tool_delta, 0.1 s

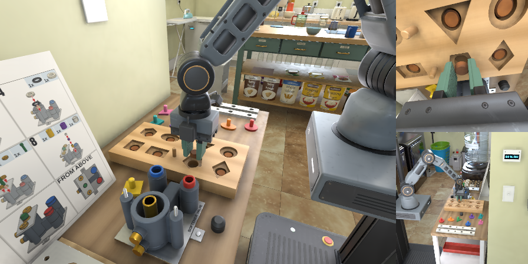R -3 311 403, 1 100 0, 93 -1 -37, 22. Base. Camera 380, 1 54 84, 100 -2 0

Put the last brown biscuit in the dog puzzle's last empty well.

R494498517500499500499 B500500500
